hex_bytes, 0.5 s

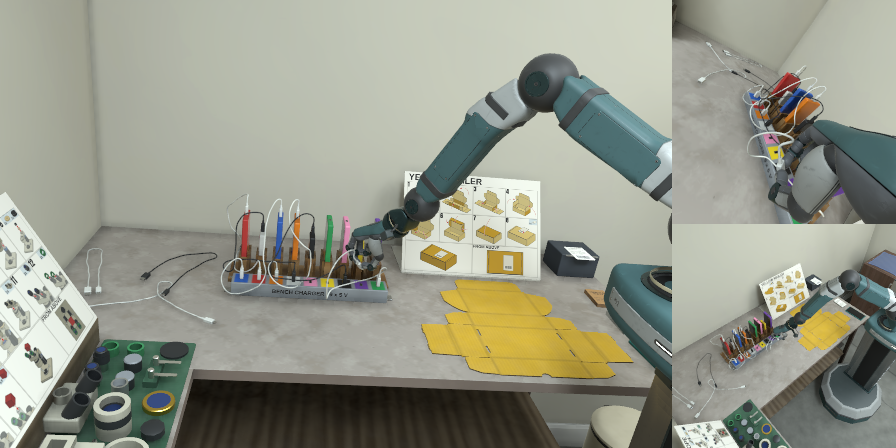R 115 577 1203, -8 100 1, -68 -7 73, 2, tips 18 35 106, 18 59 108, 7 45 63. Base. Camera 707, 4 37 93, 100 -10 0

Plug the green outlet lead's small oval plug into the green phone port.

85F9526907E09D3A5FFFF800800800800800800800800800800800800
